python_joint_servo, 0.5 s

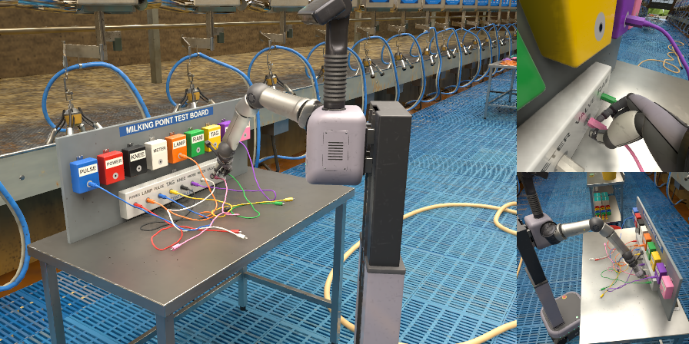R joints 111 32 -16 74 85 20 10, 508 -554 873, 61 -15 -78, -47 -86 -20, 6, tips 11 27 104, 13 53 105, 6 38 52, -9 36 47. Torso joints 821. Base. Camera 121 1473 1530, 10 -95 -30, -100 -10 0
arm.servo_j([1.937, 0.567, -0.280, 1.298, 1.479, 0.350, 0.170])
arm.gripper.move(0.006)
arm.move_thumb(0.011, 0.027, 0.104)
arm.move_index(0.013, 0.053, 0.105)
arm.move_middle(0.006, 0.038, 0.052)
arm.move_ring(-0.009, 0.036, 0.047)
torso.move(0.821)
base.move(0.000, 0.000, 0.000)

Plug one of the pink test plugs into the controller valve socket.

arm.servo_j([1.968, 0.521, -0.338, 1.403, 1.366, 0.338, 0.362])
arm.gripper.move(0.007)
arm.move_thumb(0.012, 0.026, 0.104)
arm.move_index(0.013, 0.052, 0.105)
arm.move_middle(0.006, 0.037, 0.053)
torso.move(0.820)
